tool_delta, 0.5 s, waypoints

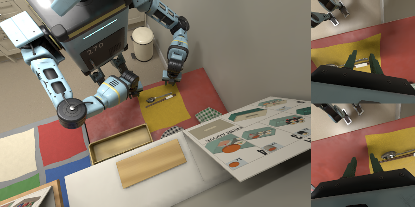R -98 889 359, 1 100 -3, 93 0 36, 40. L 128 906 455, -1 100 -2, 100 1 -8, 37. Base. Camera 964, 4 94 33, 100 -4 0

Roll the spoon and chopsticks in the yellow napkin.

R536542523500505500500 L529514507499501459503 B500500500
